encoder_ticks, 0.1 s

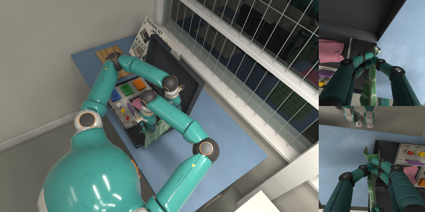R joints 136 21 -73 96 110 -89 7, 319 142 198, 0 1 -100, -16 99 1, 0, tips 0 -6 145, 12 6 147, -12 3 146. L joints 119 72 -72 114 -87 90 -11, 509 177 198, 27 2 -96, 17 -99 2, 0, tips 0 7 145, 12 -5 146, -12 -5 147. Torso joints 399. Base. Camera 5 -327 1129, 38 47 -80, 84 -54 7
3592,2285,1221,3145,3301,1036,2125,0,0,-6,145,12,6,147,-12,3,146,3398,2871,1231,3345,1057,3073,1921,0,0,7,145,12,-5,146,-12,-5,147,399,0,0,2048

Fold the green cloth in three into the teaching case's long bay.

3616,2206,1215,3047,3300,1037,2181,0,0,10,137,12,-8,140,-12,-8,140,3385,2908,1238,3363,1055,3069,1823,0,0,-10,136,12,8,140,-12,10,140,399,0,0,2048
